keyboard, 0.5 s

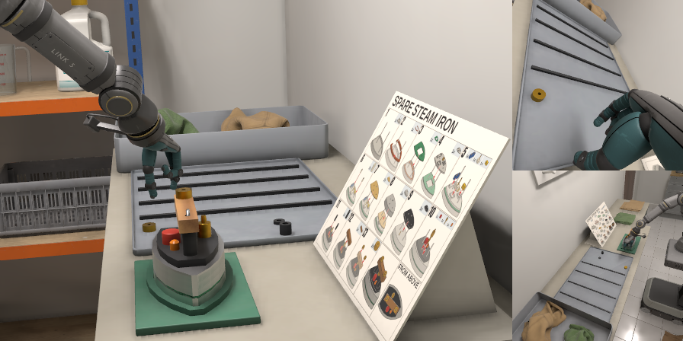R -173 352 1331, -4 100 5, 56 -2 83, 25, tips 13 13 104, 13 65 105, 5 37 62. Base. Camera 467, -1 24 97, 100 4 0

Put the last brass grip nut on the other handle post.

> a26 f39 w72 k2 q2 l2 x1
